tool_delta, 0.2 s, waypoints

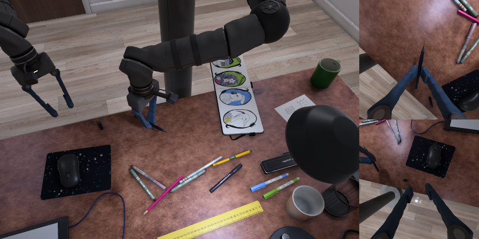R -367 622 490, 21 96 -19, -79 6 -61, 36. L -109 708 493, 0 100 -2, -52 -2 -85, 8. Camera 772, -1 82 58, 100 1 0

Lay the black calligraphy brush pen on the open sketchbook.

R503482520503508489500 L520498490496506520492
